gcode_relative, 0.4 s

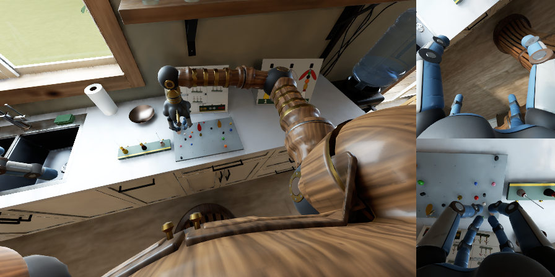R 591 -24 154, 1 1 -100, 76 65 1, 23, tips 0 -21 179, 22 0 179, 0 21 179, -21 0 179. L 265 360 484, 0 0 -100, 15 -99 0, 195, tips 0 110 179, 110 0 179, 0 -110 179, -110 0 179. Base. Camera 102 -19 749, 52 -17 -84, -30 -95 0

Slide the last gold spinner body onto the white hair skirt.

T1 G91 G1 X-1.4 Y-69.8 Z-28.8 A0.0 B0.0 C0.0 S22.7
T2 G91 G1 X0.0 Y-0.3 Z0.1
